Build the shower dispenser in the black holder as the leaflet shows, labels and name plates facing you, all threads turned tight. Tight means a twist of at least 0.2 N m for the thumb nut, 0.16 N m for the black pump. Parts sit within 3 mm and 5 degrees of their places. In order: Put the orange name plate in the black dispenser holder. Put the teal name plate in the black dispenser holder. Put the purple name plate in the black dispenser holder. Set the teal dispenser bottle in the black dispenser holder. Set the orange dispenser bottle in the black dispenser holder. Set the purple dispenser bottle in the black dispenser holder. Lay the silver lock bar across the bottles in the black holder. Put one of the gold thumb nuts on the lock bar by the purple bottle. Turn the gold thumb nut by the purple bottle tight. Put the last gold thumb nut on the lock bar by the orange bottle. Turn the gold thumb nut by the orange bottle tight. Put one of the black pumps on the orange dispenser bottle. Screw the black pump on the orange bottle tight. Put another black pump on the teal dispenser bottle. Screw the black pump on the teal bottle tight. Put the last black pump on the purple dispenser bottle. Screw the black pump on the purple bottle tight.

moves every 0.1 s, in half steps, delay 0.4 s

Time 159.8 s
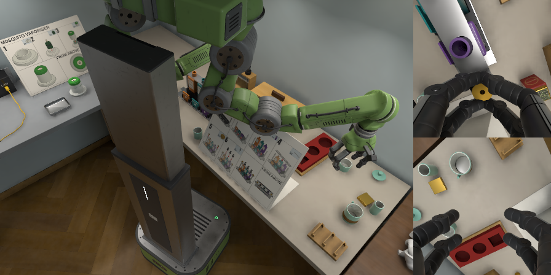C548 R615697397500600500401500489056t518464646i518536647m482536647r482464646e544659414 L516718512500600500599500516000t519502644i518495645m482498644r482505646e446668482

L498496499500608500500
L498498499500608500500
L498498499500608500500
L496496499501602498500
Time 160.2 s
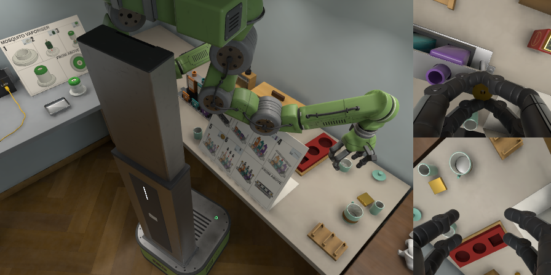C548 R615697397500600500401500489056t518464646i518536647m482536647r482464646e544659414 L516718513500600500580500440000t519502644i518495645m482498644r482505646e446665482

L496498499501564498500
L496498499500524500500
Lt499493497i500515493m500511495r500484492
Lt499495498i500512494m500508496r500487494
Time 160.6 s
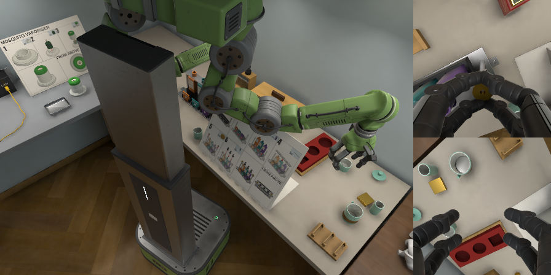C548 R615697398500600500401500489056t518464646i518536647m482536647r482464646e544659414 L516718513500600500512500401000t519502644i518496645m482498644r482506646e446662482

Lt499494497i500513493m500510495r500486493
Lt499493497
Lt499495498i500511495m500508496r500489494
L496498499500504500500t499504500i500501498m500498499r500499498
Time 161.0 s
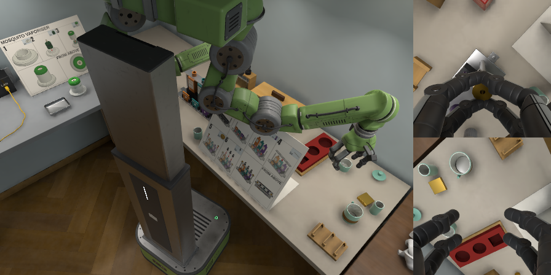C548 R615697397500600500401500489056t518464646i518536647m482536647r482464646e544659414 L516718513500600500483500402000t519502644i518495646m482498644r482505646e445661482

L496498499500506500500t499514501i500490500m500487501r500510500
L496498499500506500500t499517502i500485501m500483502r500514501
Lt499517502i500484502m500482503r500516502
L497498501500500500500t500509501i500489502m500488502r500510501
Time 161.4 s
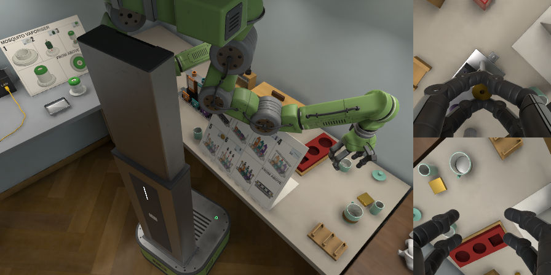C548 R615697397500600500401500489056t518464646i518536647m482536647r482464646e544659414 L516718513500600500483500401000t519502645i518495646m482498645r482505646e445661482

L497500501500492500500t500502500i500496501m500496501r500504501
L498500499500484500500i500501500m500501500r500499500
L498500499500470500500t500498500i500502500m500502500r500499500
L498498499501452498500
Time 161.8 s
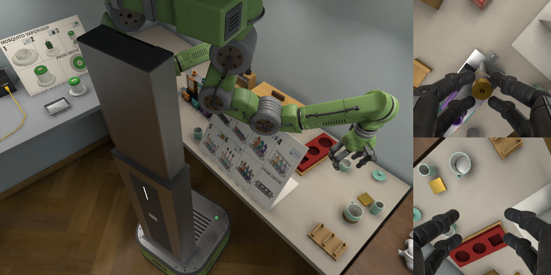C548 R615697397500600500401500489056t518464646i518536647m482536647r482464646e544659414 L516718513500600500479500402022t518519647i518482646m482482646r482518646e445660482

L498498499501430498500
L496498499500408500500
L496498500500398500500
L497500501500394500500
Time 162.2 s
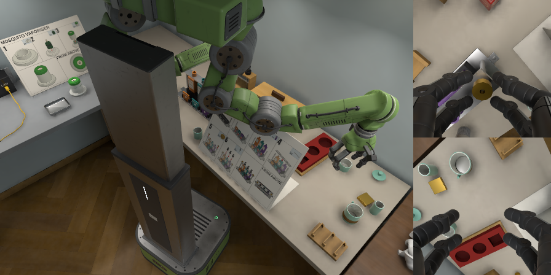C548 R615697398500600500401500489056t518464646i518536647m482536647r482464646e544659414 L516718513500600500496500400023t518519647i518481647m482481647r482519647e445661482

L498500499500394500500
L498500499500394500500
L498498499501394498500
L496498499500394500500
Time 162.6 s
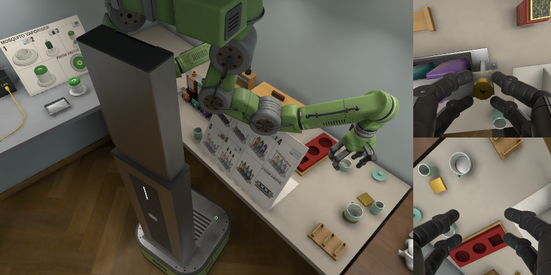C548 R615697397500600500401500489056t518464646i518536647m482536647r482464646e544659414 L516718513500600500560500420022t518519647i518481647m482481647r482519647e445664482

L496498499500394500500
L498500499500394500500
L498500499500394500500
L498500499500394500500
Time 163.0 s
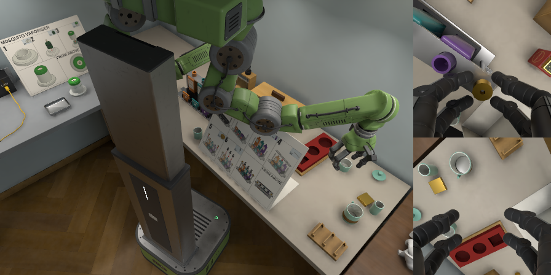C548 R615697397500600500401500489056t518464646i518536647m482536647r482464646e544659414 L516718513500600500599500487022t518519647i518481647m482481647r482519647e446667482

L497498501500394500500
L498498499500394500500
L498498499500394500500
L496500499500394500500
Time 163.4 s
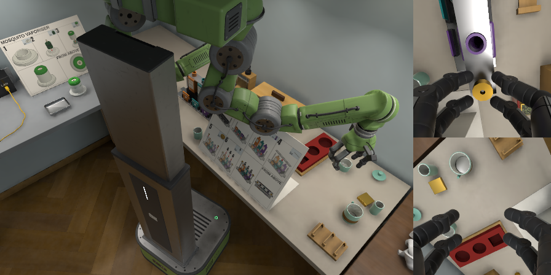C548 R615697397500600500401500489056t518464646i518536647m482536647r482464646e544659414 L516718513500600500579500561022t518519647i518481647m482481647r482519647e446670482

L496500500500394500500
L497500501500394500500
L498500499500394500500
L498498499500394500500
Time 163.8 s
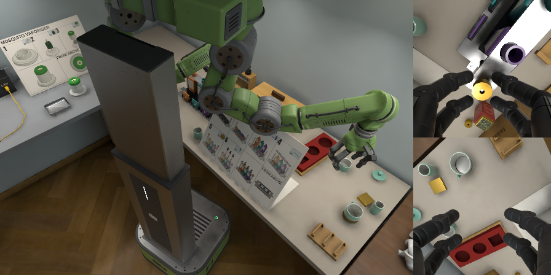C548 R615697397500600500401500489056t518464646i518536647m482536647r482464646e544659414 L516718513500600500513500599022t518519647i518481647m482481647r482519647e447674483

L498498499500394500500
L498500499500392500500
L498500499501394498500
L496498499501394498500
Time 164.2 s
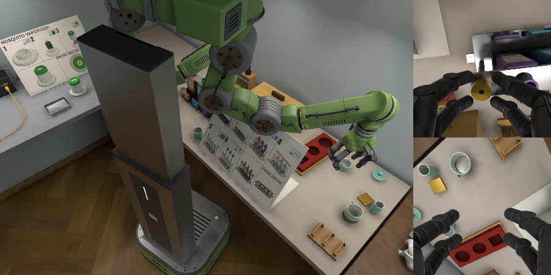C548 R615697397500600500401500489056t518464646i518536647m482536647r482464646e544659414 L516718513500600500438500579022t518519647i518481647m482481647r482519647e448676483

L496498500500394500500
L498500499498394499500
L498500499498394499500
L496498499500394500500
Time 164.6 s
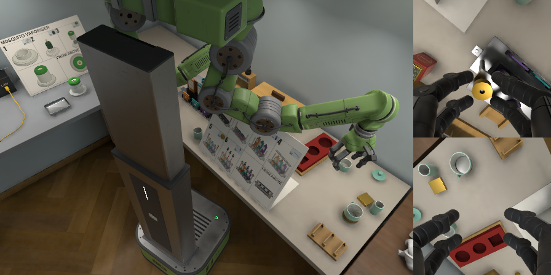C548 R615697397500600500401500489056t518464646i518536647m482536647r482464646e544659414 L516718513500600500401500511022t518519647i518481647m482481647r482519647e449679483

L496498500500394500500
L497500501500394500500
L498500499500418500500
L498498499500460500500
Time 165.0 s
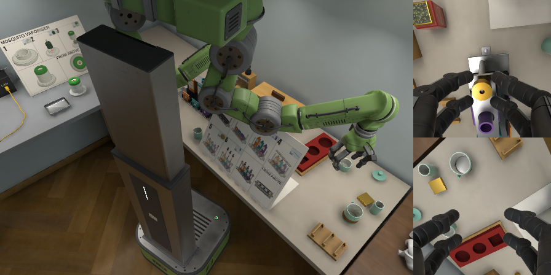C548 R615697397500600500401500489056t518464646i518536647m482536647r482464646e544659414 L516718513500600500422500437022t518519647i518481647m482481647r482519647e449681484

L498498499500490500500
Le493484495
Le493486497
hold
